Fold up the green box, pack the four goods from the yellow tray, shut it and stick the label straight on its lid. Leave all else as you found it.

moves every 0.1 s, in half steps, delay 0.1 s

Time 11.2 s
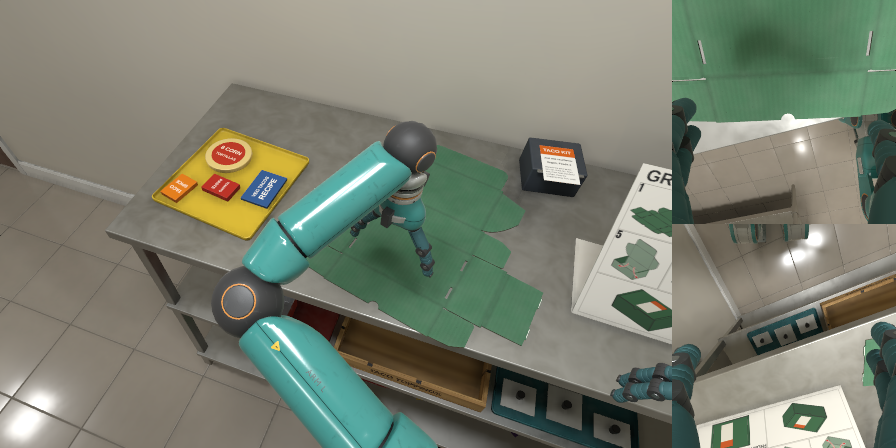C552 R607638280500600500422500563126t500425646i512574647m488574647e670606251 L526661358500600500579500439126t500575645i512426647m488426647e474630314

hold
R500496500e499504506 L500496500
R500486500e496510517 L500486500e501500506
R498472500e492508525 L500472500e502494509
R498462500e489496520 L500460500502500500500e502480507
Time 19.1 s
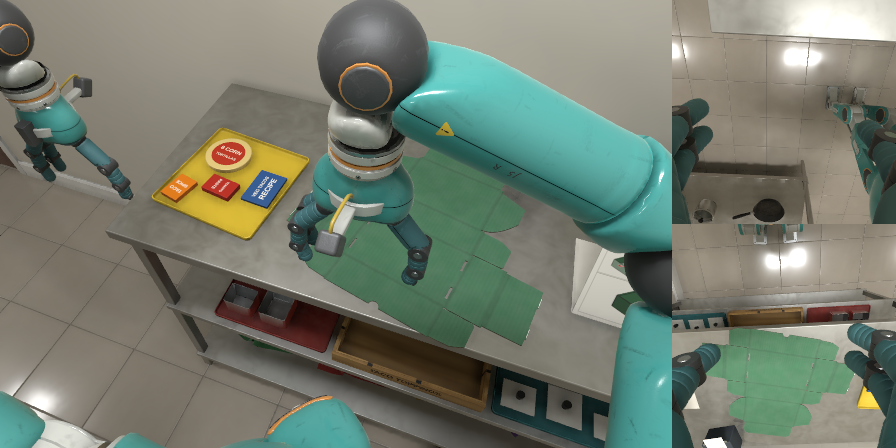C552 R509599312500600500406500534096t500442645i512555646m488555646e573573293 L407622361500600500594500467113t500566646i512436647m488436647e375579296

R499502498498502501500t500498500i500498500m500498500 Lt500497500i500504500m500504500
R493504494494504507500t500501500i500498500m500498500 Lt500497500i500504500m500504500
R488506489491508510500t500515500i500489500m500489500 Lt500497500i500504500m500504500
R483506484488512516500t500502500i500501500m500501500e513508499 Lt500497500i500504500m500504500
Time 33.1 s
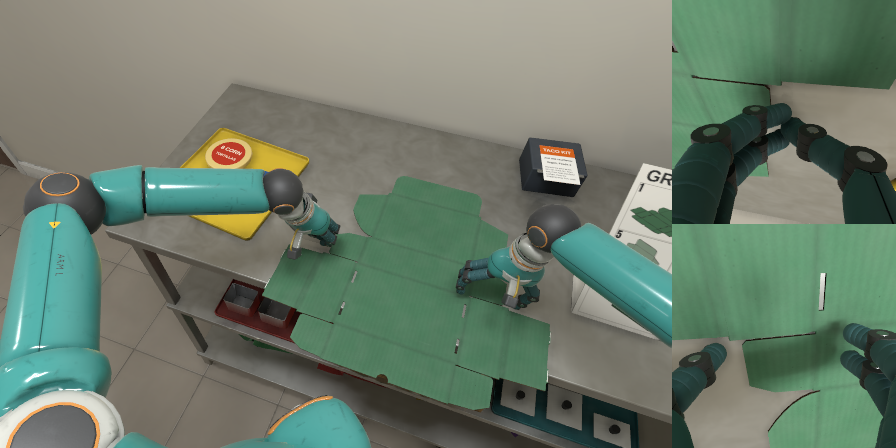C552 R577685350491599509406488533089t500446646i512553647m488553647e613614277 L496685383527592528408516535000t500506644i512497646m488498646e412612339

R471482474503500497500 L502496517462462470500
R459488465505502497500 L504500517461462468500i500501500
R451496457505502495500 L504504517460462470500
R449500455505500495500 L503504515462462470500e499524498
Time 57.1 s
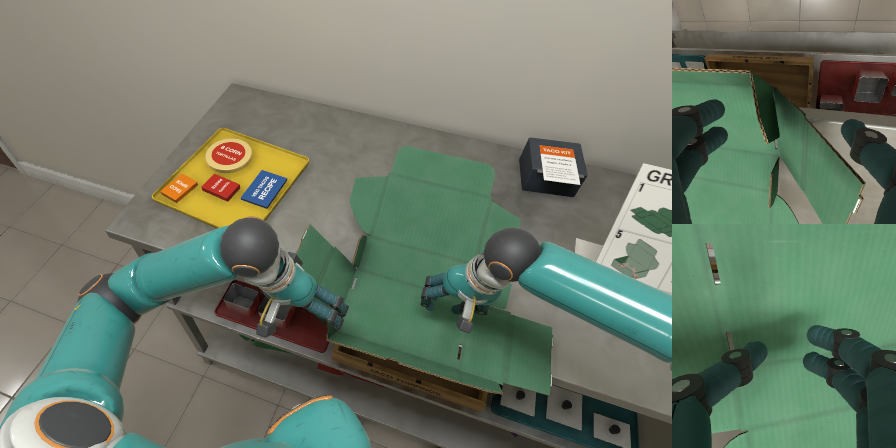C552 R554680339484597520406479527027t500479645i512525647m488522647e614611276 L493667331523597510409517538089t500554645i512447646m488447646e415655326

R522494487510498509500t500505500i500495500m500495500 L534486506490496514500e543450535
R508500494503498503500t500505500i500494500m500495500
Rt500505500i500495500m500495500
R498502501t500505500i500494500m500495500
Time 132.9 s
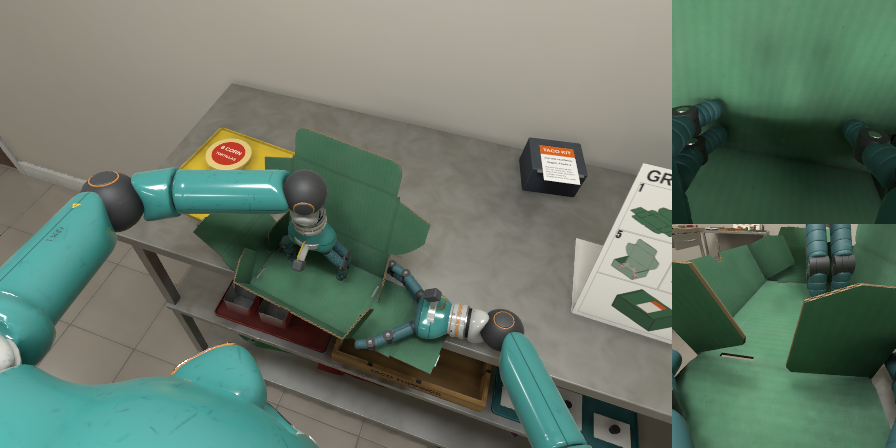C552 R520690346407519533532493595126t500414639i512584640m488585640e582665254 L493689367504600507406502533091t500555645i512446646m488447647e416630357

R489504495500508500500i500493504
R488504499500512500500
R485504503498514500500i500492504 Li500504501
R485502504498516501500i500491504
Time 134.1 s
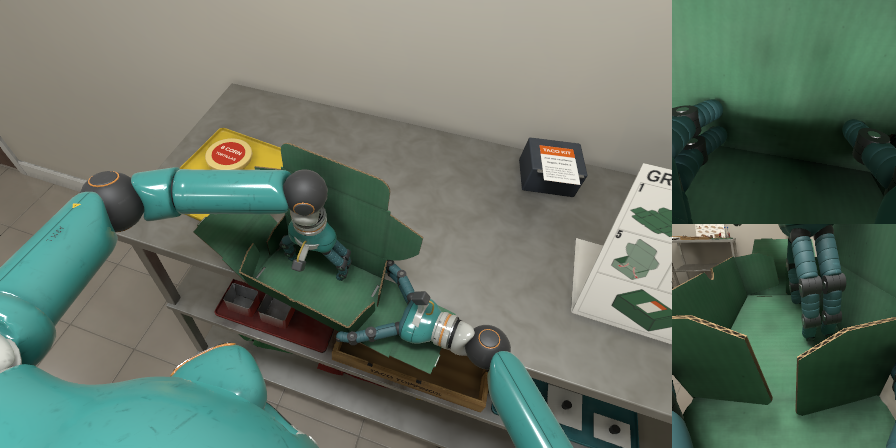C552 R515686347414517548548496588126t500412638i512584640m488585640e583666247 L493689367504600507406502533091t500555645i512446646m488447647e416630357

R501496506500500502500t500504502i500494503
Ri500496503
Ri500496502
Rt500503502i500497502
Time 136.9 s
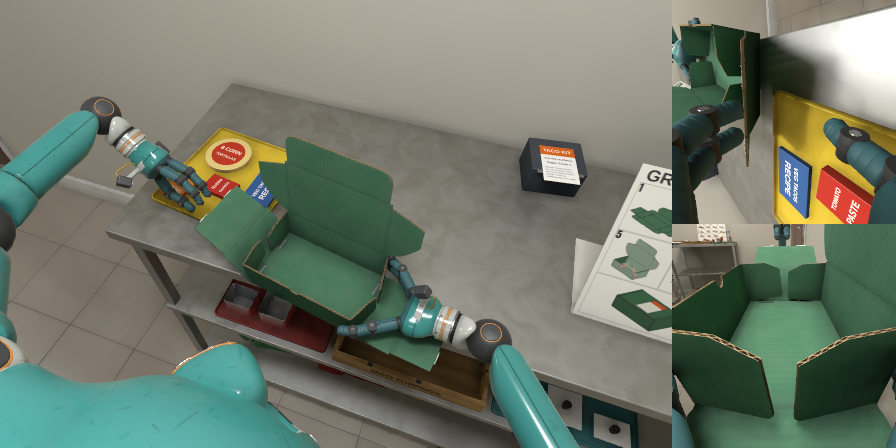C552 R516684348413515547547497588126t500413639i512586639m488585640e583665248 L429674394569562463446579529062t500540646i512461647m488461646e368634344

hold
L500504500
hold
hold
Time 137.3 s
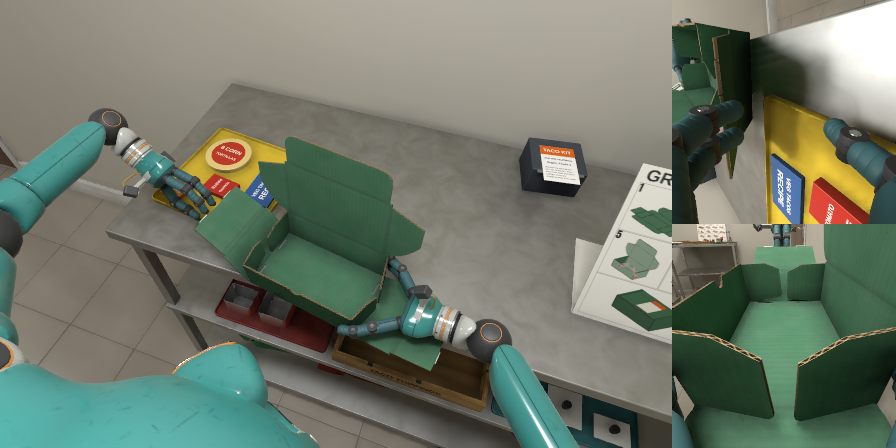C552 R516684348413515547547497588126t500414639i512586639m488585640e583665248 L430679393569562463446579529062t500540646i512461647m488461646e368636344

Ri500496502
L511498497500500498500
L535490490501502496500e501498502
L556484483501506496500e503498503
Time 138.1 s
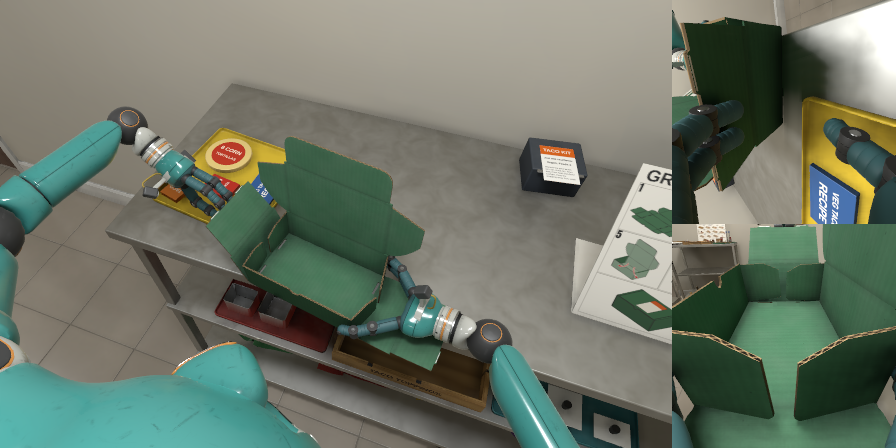C552 R516684348413515547547497588126t500414638i512586640m488585640e583665248 L444673388571559461451580534062t500540646i512461647m488461647e369636344

Ri500494502 L561482478516518477500
L563492478517518471500
Rt500502502 L559504477512512466500
Rt500499500i500499501m500494504 L553510478511506474500
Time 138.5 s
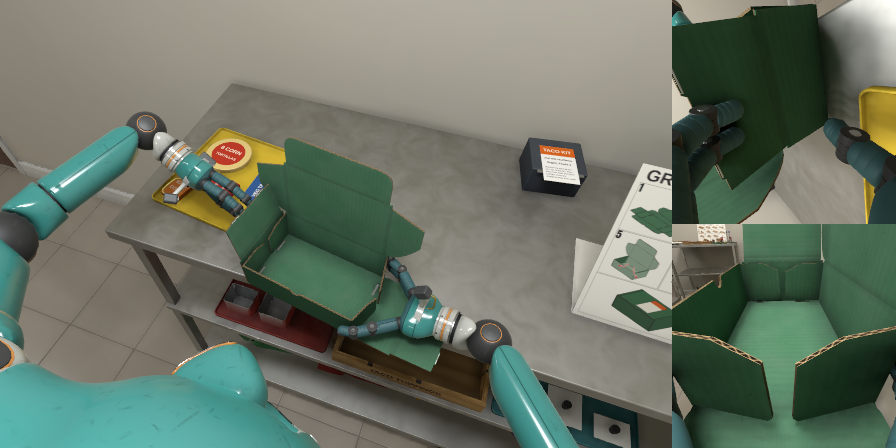C552 R516684348413515547547497588126t500413638i512584640m488585640e583665248 L458669383576550459470583547061t500540646i512461647m488461647e372640345

Ri500501500 L544512480514504493500
Rm500494504 L539508483523504514500e502482509
Rt500509505i500496502m500496502 L534504486531504534500
Rt500523510i500484506m500485505 L528504488536504546500
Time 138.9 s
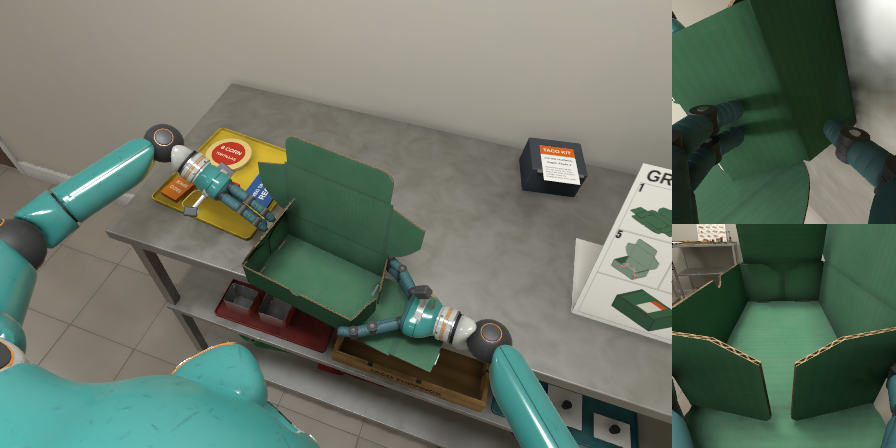C552 R516684348413515547548497588126t500411638i512585640m488582642e583665248 L467671379575555463473576559062t500540646i512461647m488461646e374644344

Rt500536512i500473509m500474508 L525508490538506548500i500499500
Rt500538510i500471509m500470508 L525510492540510549500
Rt500539509i500472508m500468508 L520512495538512548500
Rt500537509 L518514494537512544500
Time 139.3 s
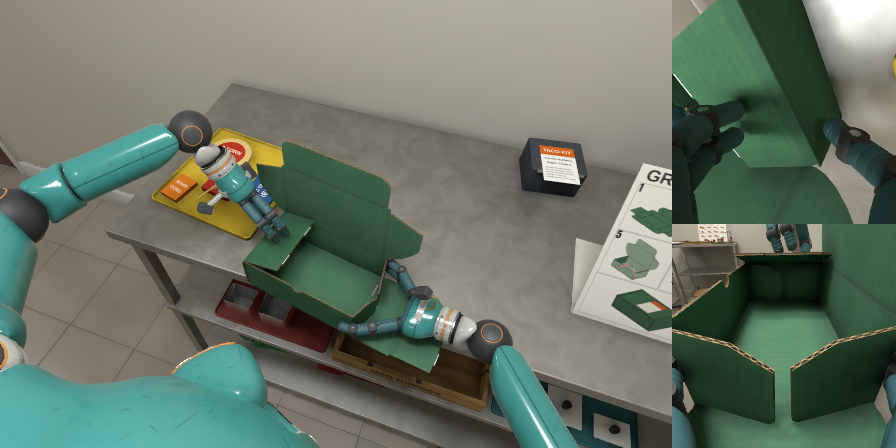C552 R516684348413515547547497588126t500421642i512578643m488578644e583665248 L471673378548585480457543579061t500540646i512462646m488461646e378632350

Rt500535509 L515516496535514542500i500498501
Rt500532509i500475508m500471508 L511516497529512534500
Rt500528509i500479508m500476508 L504512499516506518500
Rt500523508i500484507m500481507
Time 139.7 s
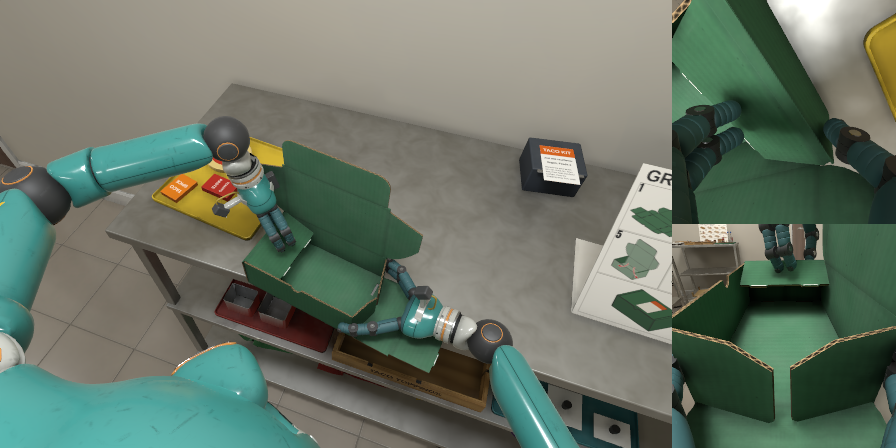C552 R516684348413515547547497588126t500419642i512578643m488578644e583665248 L474675377524597497457513589063t500540646i512459646m488461646e388626355

Rt500522508 Li500501501
Rt500527508i500480507m500477507 L498506501500500502500i500502501
Rt500526508
L498504500
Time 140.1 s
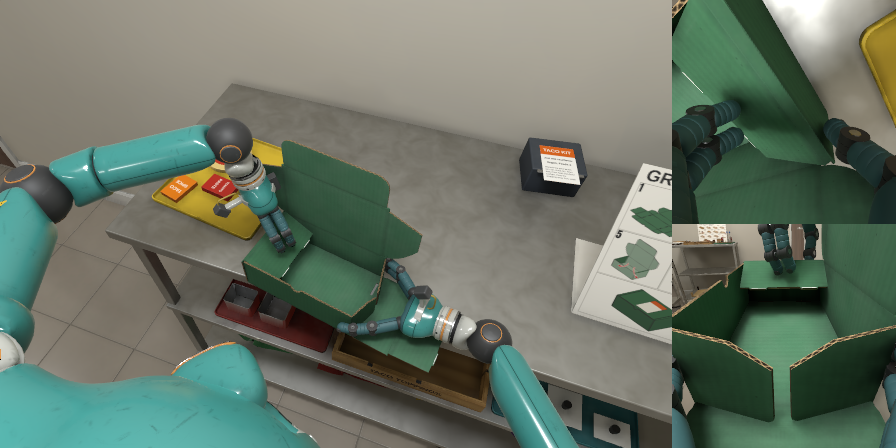C552 R516684348413515547547497588126t500419642i512579643m488578644e583665248 L474675377523597498457512590063t500540646i512459647m488461646e389625356

Rt500530509i500477507m500474508 Li500503500
Rt500533509i500476507m500472508
R500498500i500476507
hold
Li500503500
hold
Rt500530509i500479507m500474508
Rt500528509i500480507m500476508 L498504501502500500500i500503499
Rt500527508i500481506m500477507 L494504499519500497500
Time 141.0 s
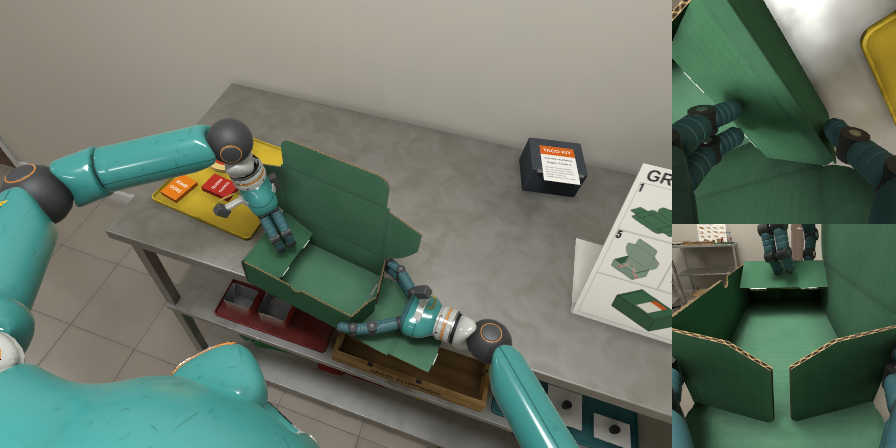C552 R516684348413515547547497588126t500419642i512578643m488577644e583665248 L474675377523597498457512590062t500540646i512460647m488461646e389625356

Rt500525508i500482506m500478507 L491502496539502491500
Rt500524508i500483506m500479507 L491500494550506490500i500504500
R500500500t500523508i500484506 L491500494551510492500i500505500
L495502495549516502500
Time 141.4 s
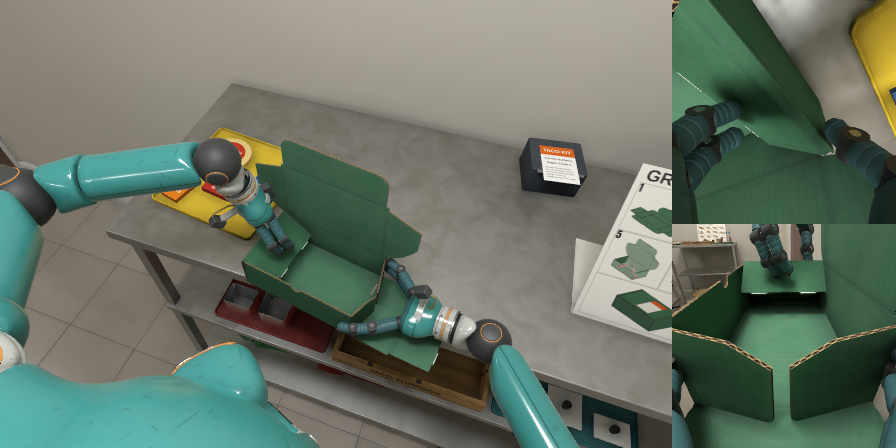C552 R516684348413515547547497588126t500419641i512578643m488578644e583665248 L473674377529594520460493591063t500540646i512460646m488461646e382625354

L499504496546522513500
L502506499540526522500
Rt500526509i500481506m500477507 L502508500533526527500i500505501
Rt500528509i500480507m500476507 L503510503525526533500i500505501
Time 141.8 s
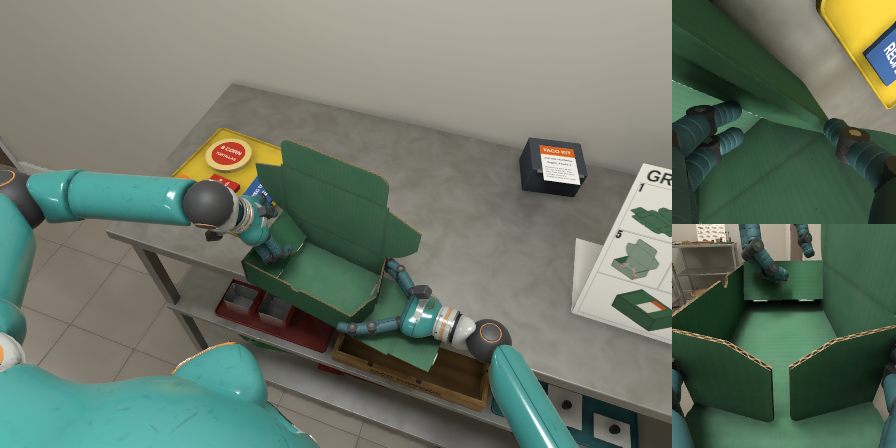C552 R516684348413515548548497588126t500418641i512578643m488578644e583665248 L473674376529585545475462589062t500540646i512460646m488461646e381626353

Rt500529509m500475507 L503512503521524534500
Rt500530509i500479507m500474507 L499510504516520527500
L493508504510514517500
L490506506506512510500
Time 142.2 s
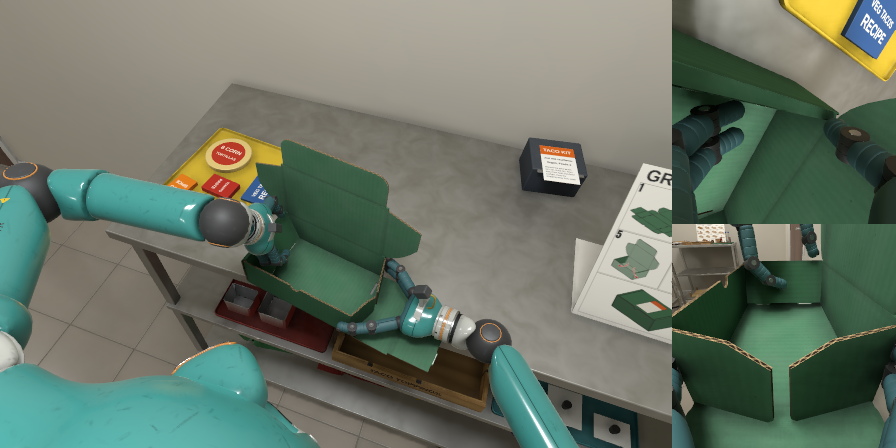C552 R516684348413515548548497588126t500419641i512578644m488577644e583665248 L474675376521582554500445584061t500540646i512462647m488461646e388624356

L490506506506512508500
L490506506506512510500
L490506508504510509500i500502499
Rt500528509i500480507m500475508 L490504508504510509500
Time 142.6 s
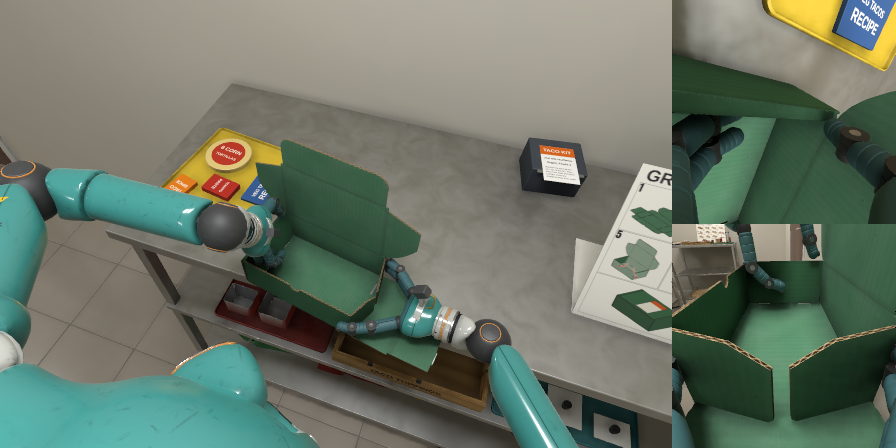C552 R516684348413515548548497588126t500419642i512578643m488577644e583665248 L473676376521581555511442581061t500540646i512463647m488461646e387623355

L490504508504510507500
Rt500526508i500481506m500476507 L493502504503506505500i500501500
Rt500525508i500482506m500477507 L493502504
Rt500524508i500483506m500478507
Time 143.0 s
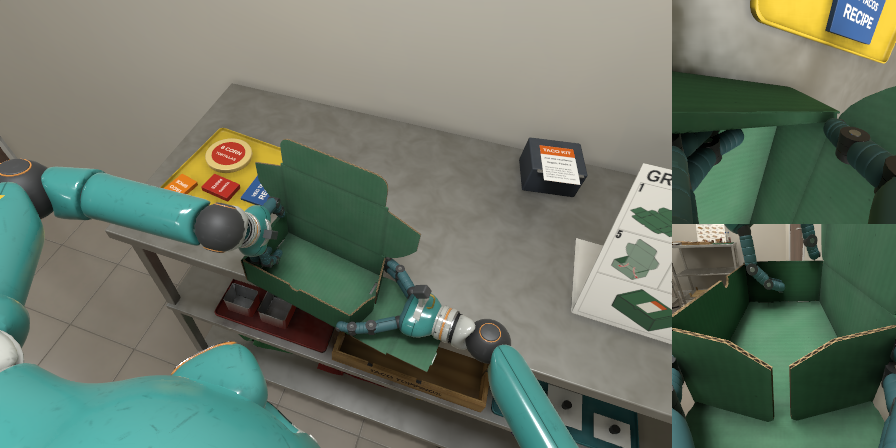C552 R515684348413515548548497588126t500419642i512578643m488578644e583665248 L473677377522580556519440578061t500540646i512462646m488461646e386622355

hold
L493504504i500501500
L495508505498498501500
L494514507496496501500
L496518507494494501500
Rt500525508i500482506m500477507 L496520507494494501500
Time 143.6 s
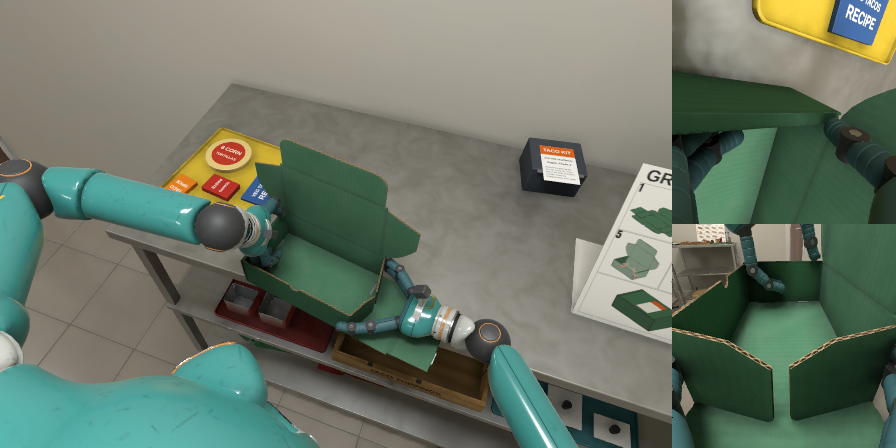C552 R515684348413515548548497588126t500418641i512578643m488578644e583665248 L473677377522581555518442579062t500540646i512462646m488461646e386622355

L494520507493496502500
L494522509493496502500i500499500
Rt500526508i500481506m500475507 L494522509i500499501
Rt500521508i500485506m500480507 L494524509t500497501i500498501
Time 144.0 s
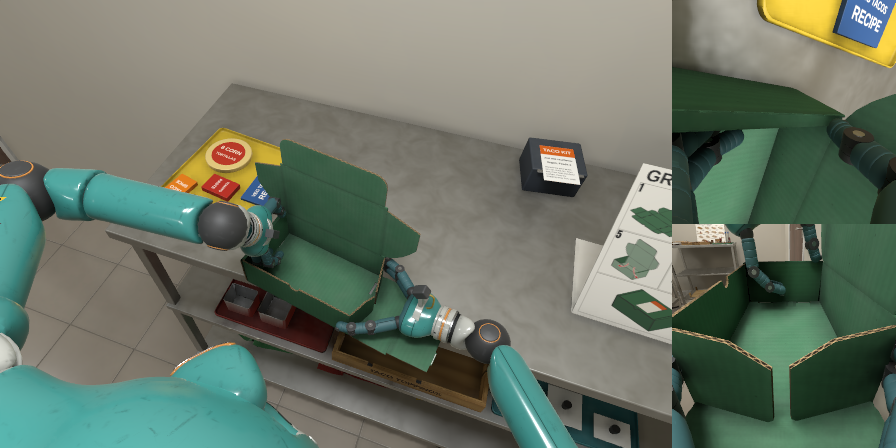C552 R515684348413515548548497588126t500419642i512578643m488578644e583665249 L473678377521582554516443580063t500542645i512463646m488461646e387623355

R504500501t500508503i500494502m500493503 L494524509493498504500
R502500500t500499500i500501500m500501500 Lt500496501
R501500502t500498499i500502499m500501499 Lt500497501i500501500
R500500502t500497498i500502498m500502498 Lt500493500i500504499m500504500
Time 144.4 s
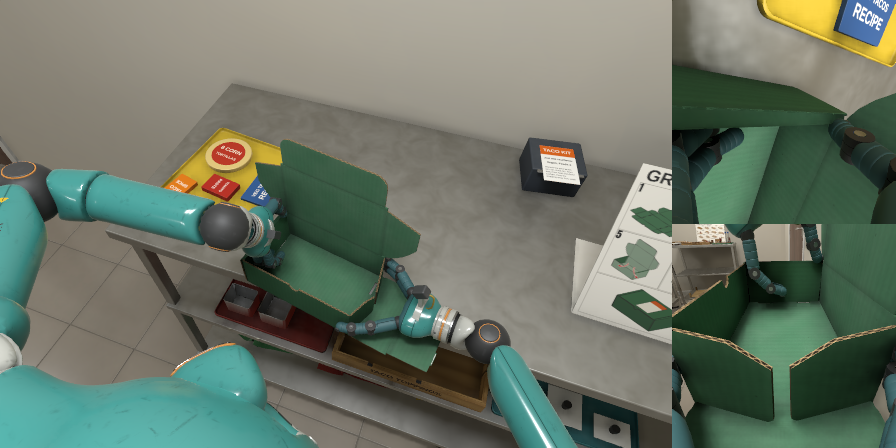C552 R515684348413515548548497588126t500417641i512580643m488580644e583665249 L473678377521581554516442580066t500544645i512461647m488461646e387623355

Rt500497497i500503497m500504497 Li500505499m500505500
R499498504t500496497i500506496m500505497
Ri500506496m500504497
Rt500499500i500504498 Lt500494500i500496500m500496500
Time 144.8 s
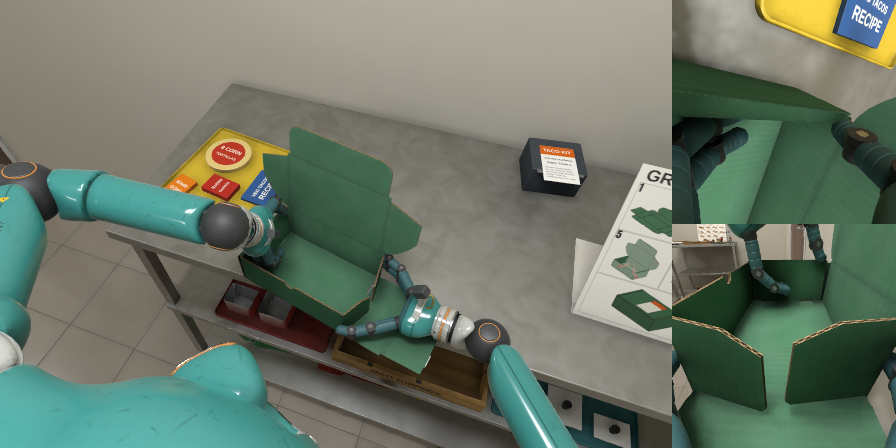C552 R515684348413515547547497588126t500413638i512584640m488583641e583665249 L473679378521581554516442580064t500546645i512465646m488465647e387623355

Rt500501501i500500501m500502499 Lt500493500m500496500
Lt500492500
Lt500490500
R499500504 Lt500489500
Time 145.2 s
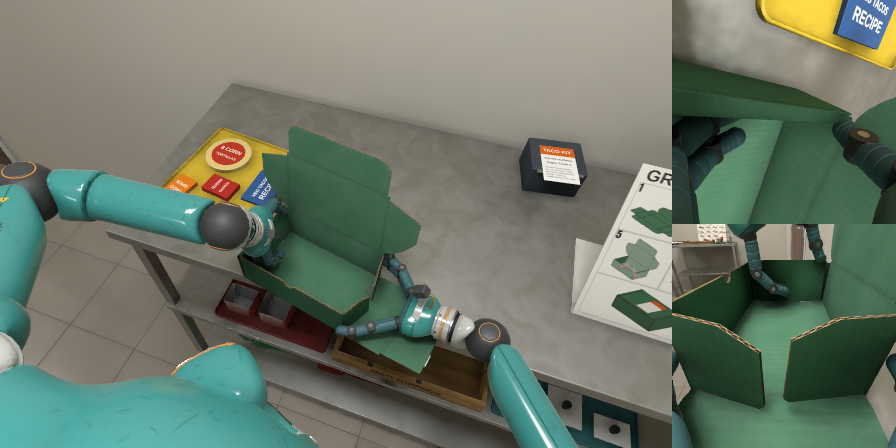C552 R515684348413515547547497588126t500412638i512587639m488586639e583665249 L473679378520582554516443580067t500546645i512462646m488462647e387623355

Lt500488500
Lt500487500
Lt500486500
Rt500501501 Lt500485500
L494520501t500484500
Rt500502501 L492526500t500484500
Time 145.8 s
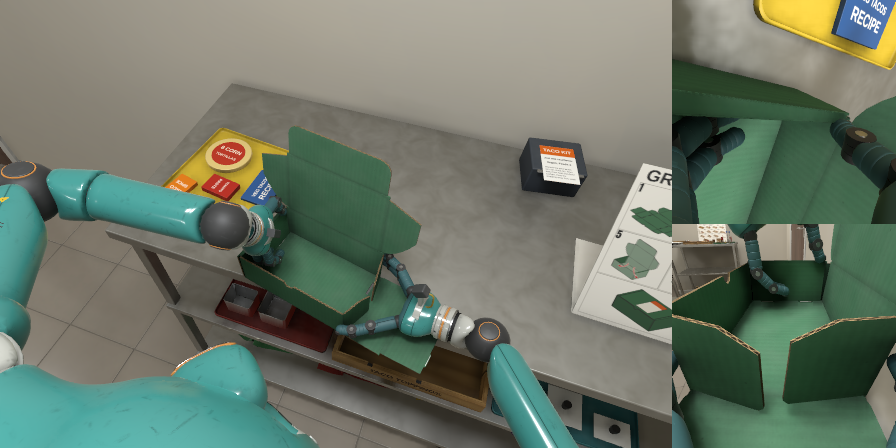C552 R515684349413515547547497588126t500412638i512586639m488586639e583665249 L473679378520581555516442580066t500544645i512462646m488461647e387623355

L492532500t500483500
L492536500
L492538500t500481499
Lt500480499
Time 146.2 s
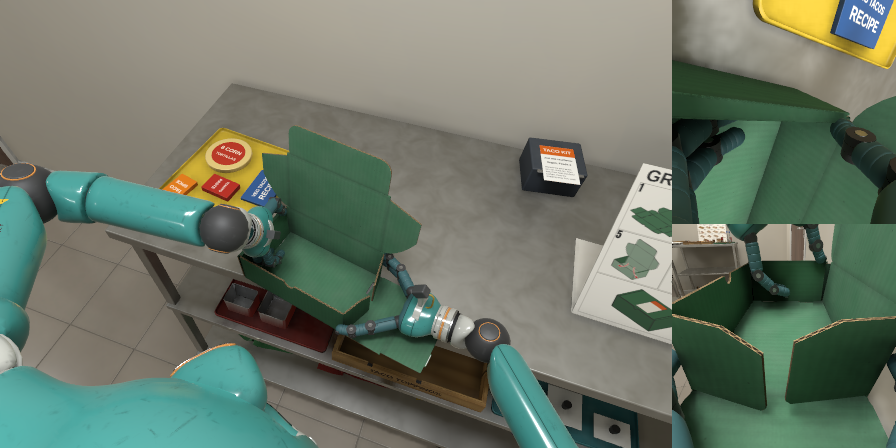C552 R515684348413515547547497588126t500414639i512586639m488586639e583665249 L473679378521580556516441579067t500545646i512462646m488461647e387624355

R501500504 Lt500479499
Lt500478498
Lt500477498
R499498506500502500500 L491532502t500476498
R494498507500504500500 L492528500t500475498
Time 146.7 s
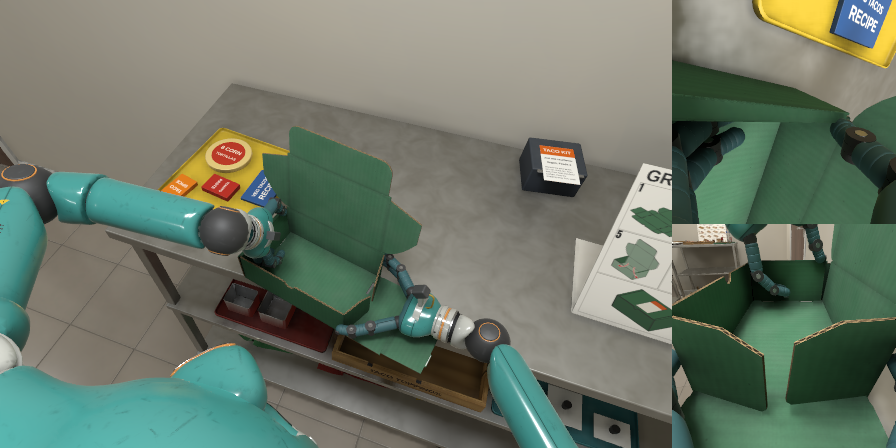C552 R515684348413515547547497588126t500414639i512586639m488586639e583665249 L473679378521580557515440578066t500545646i512462646m488461647e387624355

R490500508500506500500 L492522500t500474497
R488500507500508500500 L492518500
R490498508t500501500 L490518500t500475497
L490520498
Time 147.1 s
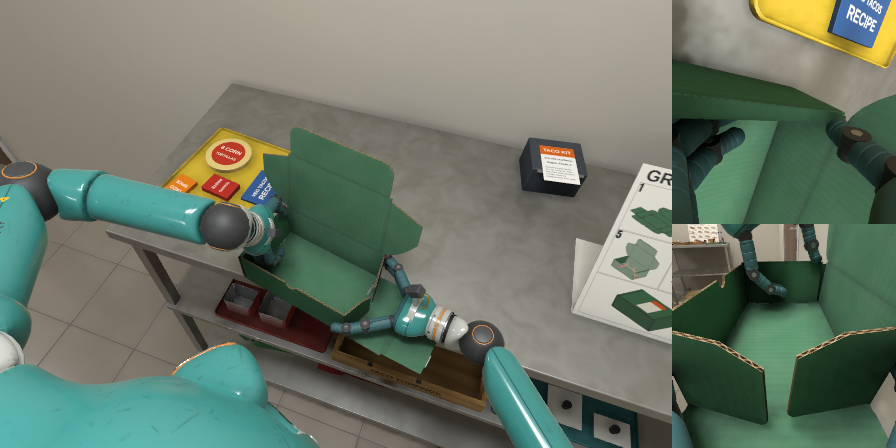C552 R513684349415515551551497586126t500412638i512586639m488586639e582666248 L473678379521581556516441579062t500541646i512462646m488461647e387623355

Rt500502501 Lt500477496
R497502503t500499499m500496502
Rm500495503
R498502501t500499499m500495503 Lt500481496
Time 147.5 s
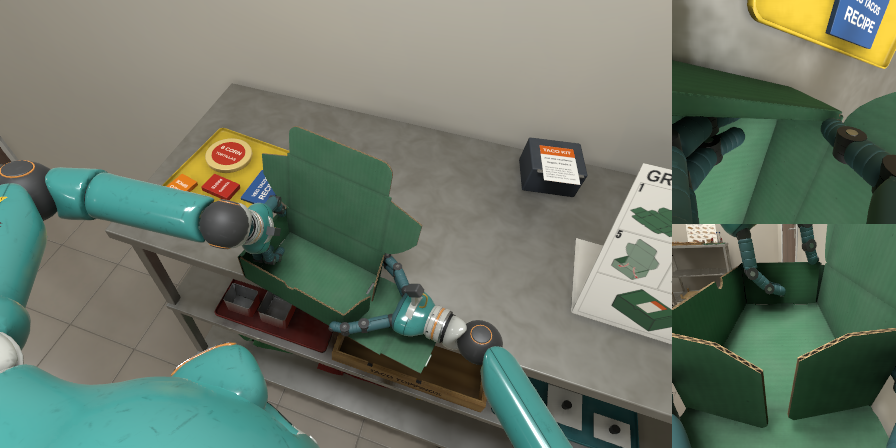C552 R513684350415515551551497586126t500411636i512587639m488584640e582666249 L473677379521581555516441579059t500538646i512462646m488461647e387623355

Rt500498499m500496503
Rm500496503
Rt500503502i500495503m500497501 Lt500483497
hold
R500500502500500500500t500505503i500494503m500496501 Lt500484497
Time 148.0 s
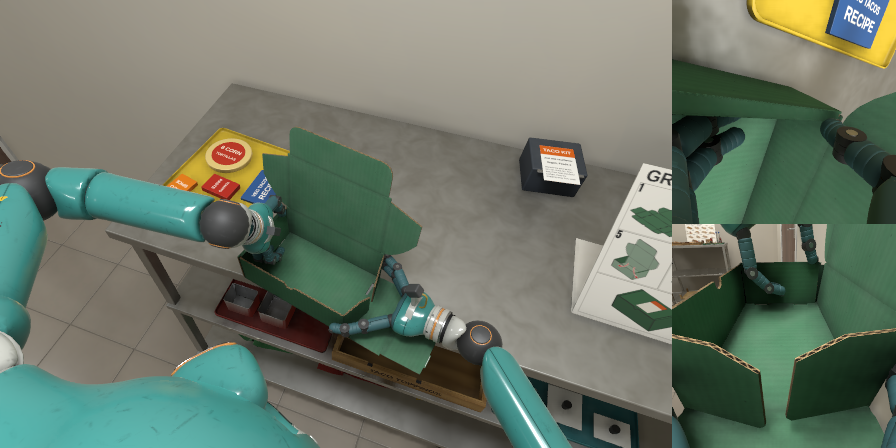C552 R513684350416515552552497586126t500410636i512585640m488581643e582666248 L473677379521581555516441579059t500537645i512462646m488461647e387623355

hold
R500502502 Lt500484497
R500502500t500505503m500497502 Lt500485497
Rt500506503i500495502m500496502 L490518498494498501500t500485498
Ri500495503 L490510498497498495500
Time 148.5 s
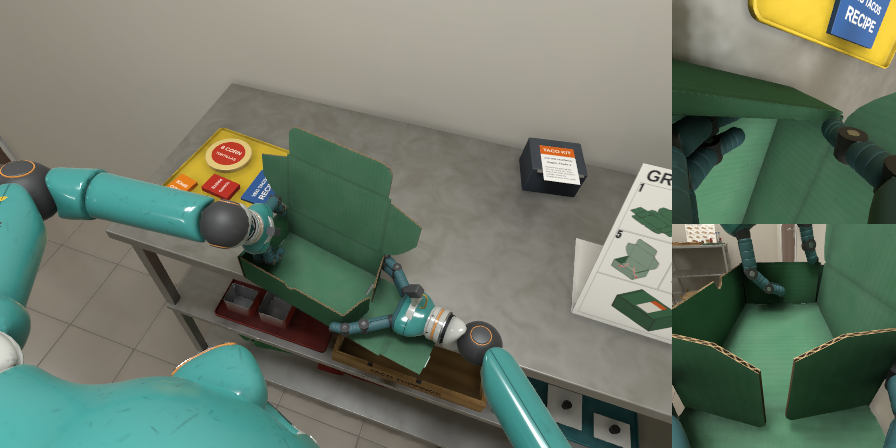C552 R513684350416515552552497586126t500411637i512584640m488579643e582666248 L473678379521581555516442580060t500538645i512462646m488461647e387623355

Rt500506504i500495503m500494503 L490502500501500494500t500486498
Rt500507504m500494503 L492498500503500495500
Rt500508504i500495502m500494502 L492500500502502499500t500492499
Rt500510505i500494503m500492503 L493504502499506504500t500497500
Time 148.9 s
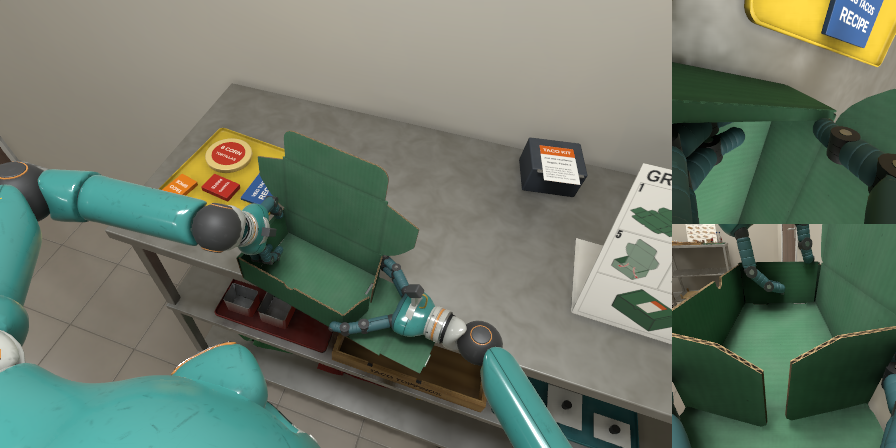C552 R513684350416515551551497586126t500413637i512581642m488577644e582666248 L472677379524578558514438577051t500530644i512461646m488461647e384623355

Rt500510505m500491503 L492506506500508508500t500508501
Rt500512506i500493503m500489504 L493506504500508508500t500512501
Rt500513506i500493503m500487505 Lt500513501i500499501
Rt500514506i500492503m500486505 L495504503500502502500
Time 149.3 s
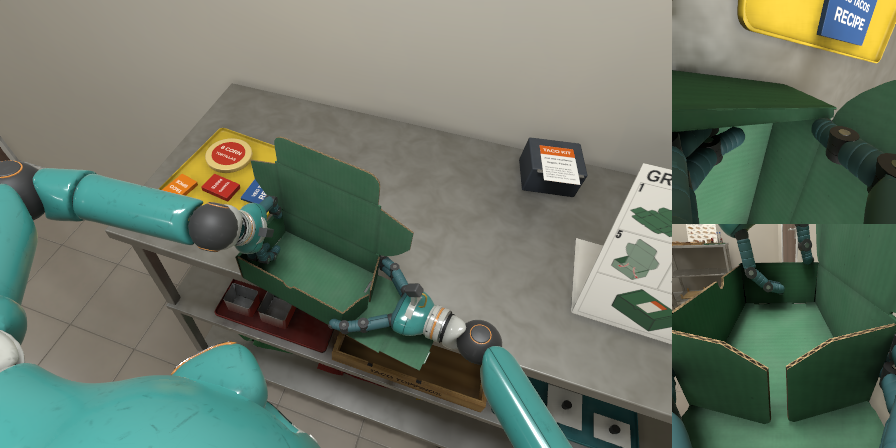C552 R513683350415515551551497586126t500416639i512577644m488575645e582666249 L471677379525578557520438576054t500533645i512461646m488461647e383622354

Rt500516507i500492503m500485505
Rm500484505 Lt500501500
Rt500517508i500491504m500483506
Rt500518508 L491506502500496500500
Rt500515507i500494503m500485505 L487506501500494500500i500499500
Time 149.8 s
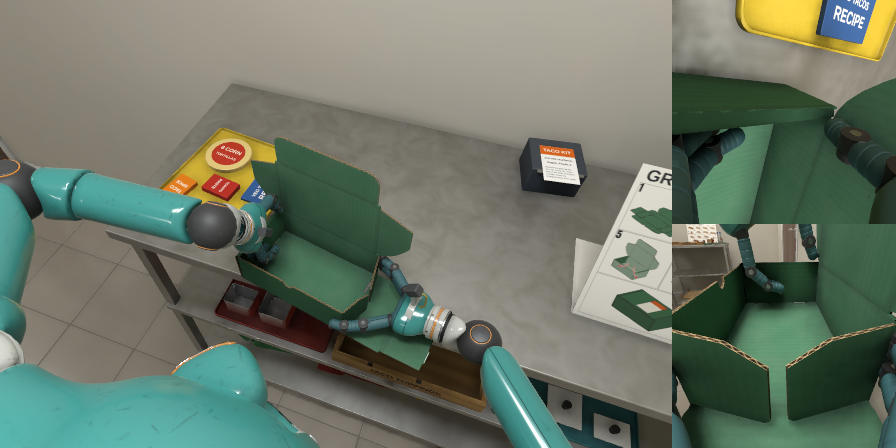C552 R513683350415515551551497586126t500416640i512576644m488575645e582666249 L471677379525578557522438576062t500540645i512461647m488461647e382622354

R502502500t500512506i500496502m500486505 L487508501498496501500
Rt500514506i500495502m500485505 L491512504493498504500
Rt500514506 L495516505490498506500
Rt500513506i500497501m500487504 L496516507490498506500i500496500
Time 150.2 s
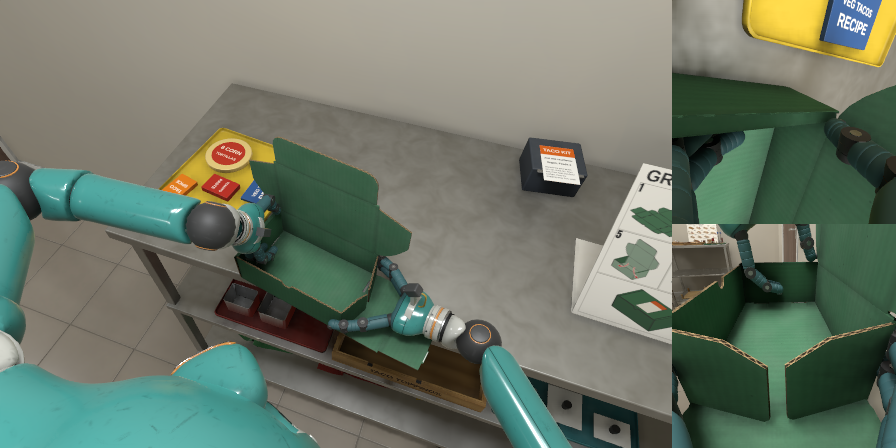C552 R513683350415515551551497586126t500415639i512577645m488575646e582666249 L470677379524579556520440577061t500540645i512463647m488461647e382622354

Rt500512505 L495520505492498506500
L495524505493498504500i500496500
Rt500512506m500486505 L494524507t500498501
Rt500515506i500494502m500483505 Li500497500
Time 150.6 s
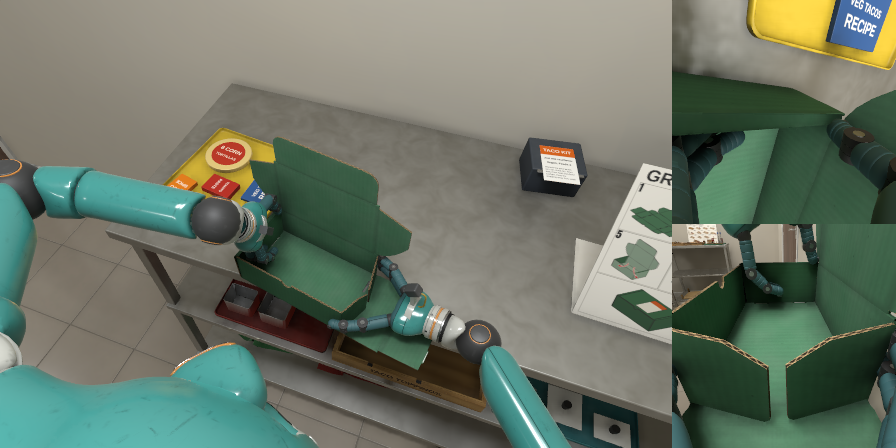C552 R512683350415515551551497586126t500416640i512577644m488575646e582666249 L470678379522582553521443579064t500543645i512461646m488461647e383621354

Rt500522508i500488504m500477506 Lt500496501
L492522506493498504500t500495501
Rt500522508m500476506
Rt500516507i500494503m500482506 Lt500494502
Rt500510505i500499501m500487505 L492522506491494502500t500493502i500500501
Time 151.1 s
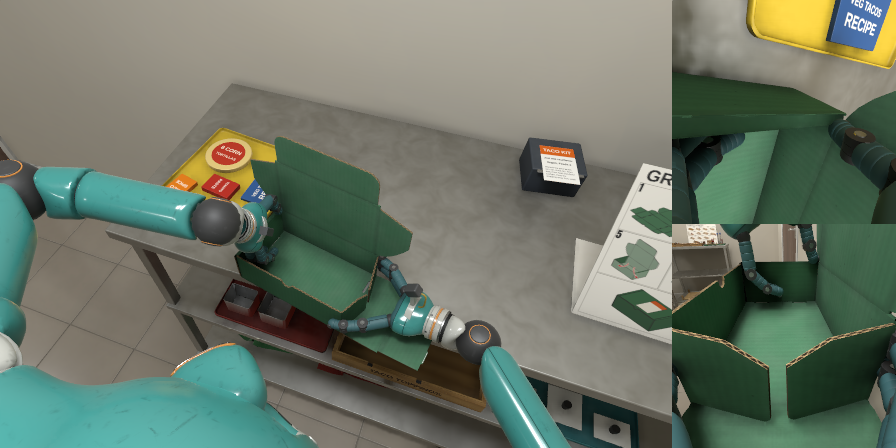C552 R512684350415515551551497586126t500416640i512576645m488575646e582666249 L470678379522582554521442579066t500543645i512459646m488461647e383622354

Rt500507503i500501500m500491503 L492522506492492500500
R501502502t500503501i500499500m500496501 L492522506t500492501i500501500
R497502503500500498500t500500499m500499500 Lt500491501i500502500
R493502504t500499499i500500501m500501500 L492522506489496502500
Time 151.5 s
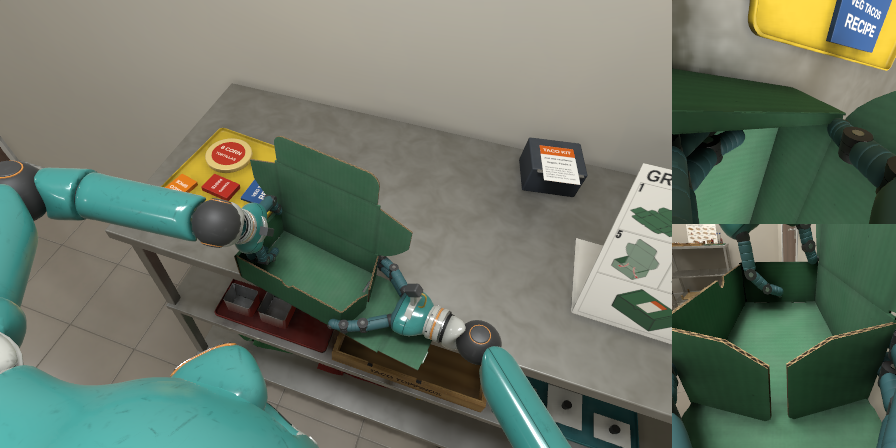C552 R513684350415515551551497586126t500415639i512579644m488576645e582666249 L470678379522581554519442579065t500543646i512459647m488461647e383622354

R490502506t500497499i500502500m500502500 Lt500491500i500501500
R493502504500498500500t500496498i500503499m500503499 L492528506t500491500
Rt500494495i500509493m500509494 L493530504t500489499
Rt500497497i500507494m500507494 L494532501t500487499
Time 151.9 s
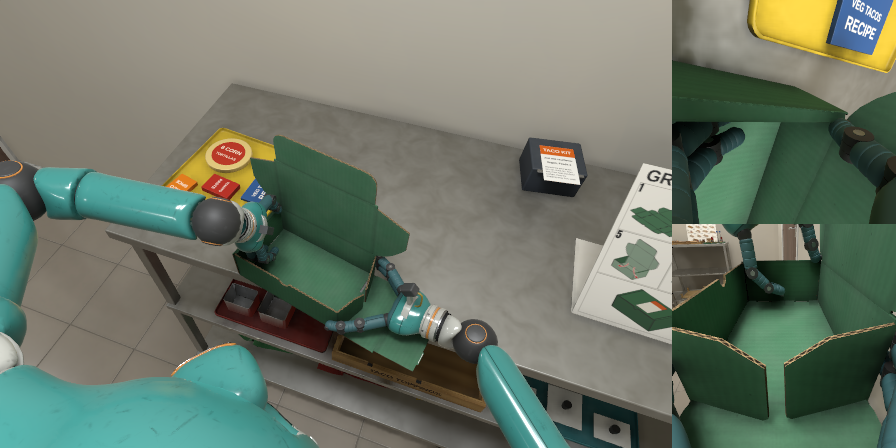C552 R511684350415515551551497586126t500412637i512580644m488579644e582666250 L470679380522581554518442580067t500545646i512461647m488461647e383622354

Rt500501500i500504497m500505496 L494534501t500485499
Rt500504504 Lt500483499
R499502504 L494532501489496503500t500482499
Lt500480499
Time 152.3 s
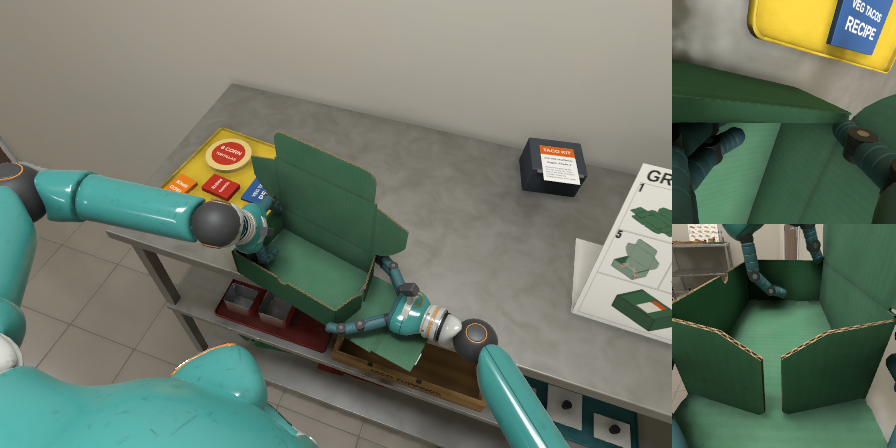C552 R511684350415515551551497586126t500411636i512587639m488586639e581666250 L470679380522581555518441579069t500547645i512461647m488461647e383623354

Ri500499500 Lt500479499
Lt500478499
Rt500501500 Lt500477499
Lt500476498
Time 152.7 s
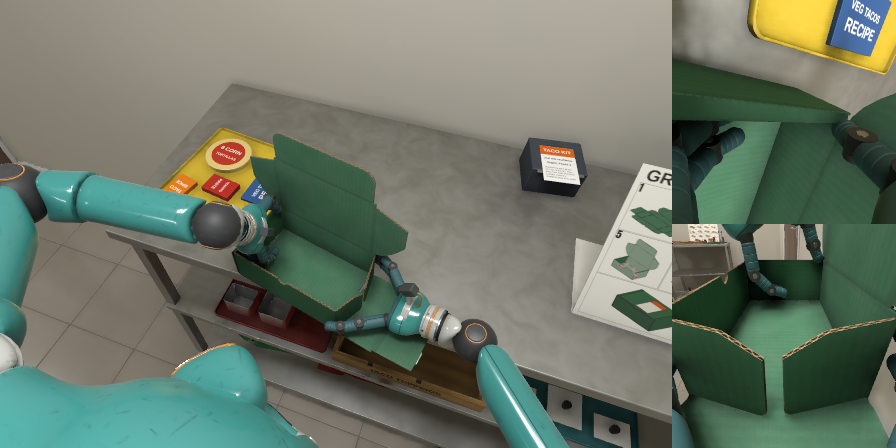C552 R511684350415515550551497586126t500412638i512586639m488586639e581667250 L470679380522580556517441579068t500546645i512461647m488461647e383623354

R501500506 L494532501t500476498
Lt500475498
Lt500475497
Lt500474497
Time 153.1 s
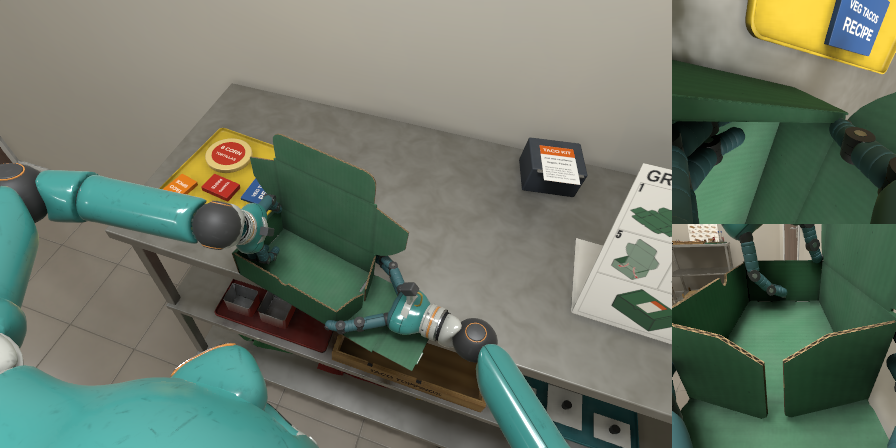C552 R511684350415515550551497586126t500413638i512586639m488586639e581667250 L470679380522580556517440578066t500544646i512461647m488461647e383623354

Rt500501501
Rt500501500i500502499 L492530498t500474497
R495500503500502500500t500507504i500496502m500495503 L494524501485500503500t500473496
R493500502500504500500t500517508i500488506m500487506 L494516501
R492500500t500529510i500478508m500478508 L494510501487500503500t500474496
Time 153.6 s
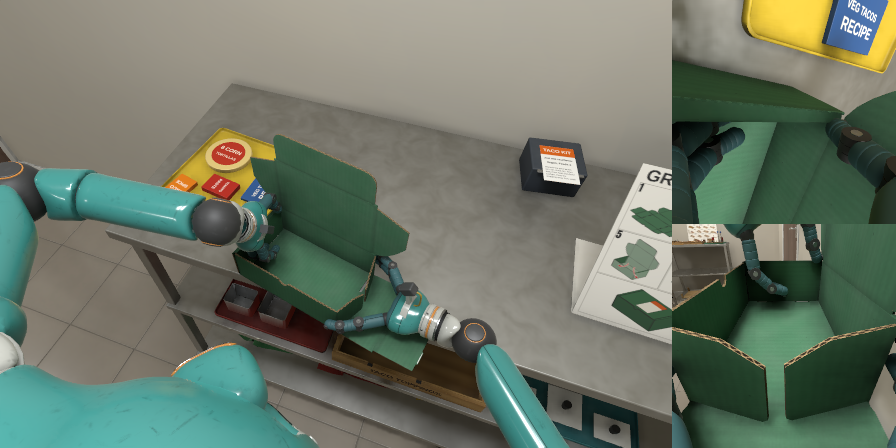C552 R510684350415515551551497586126t500415639i512584640m488583641e581667250 L471678381522580555517441579062t500540646i512461647m488461647e383623354

R493500502500502500500t500529509i500479507m500478507 L493506496492500500500
R495500503500502500500t500523508i500484506m500484506 L491500494503500495500t500479496
Rt500514506i500491504m500490504 L489500493506500493500t500483496
Rt500507503i500497502m500496502 L488504497501498496500t500490497
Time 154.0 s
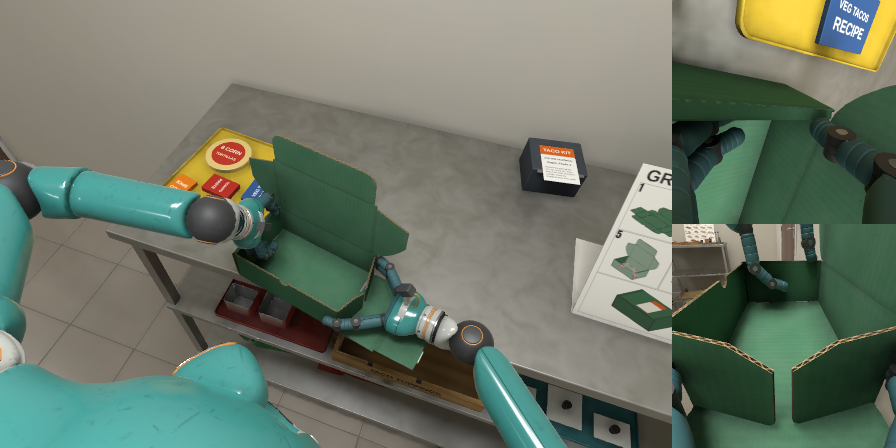C552 R510684350416515552552497585126t500420642i512579642m488578643e581667249 L470676381525578557516439577048t500527645i512461647m488461647e381621354

Rt500510504i500495503m500494503 Lt500496499
Rt500507504i500497502m500496502 L496508501t500501500
Rt500505502i500498501m500498501 Lt500504501
Rt500502501i500499500m500499500 Lt500507501
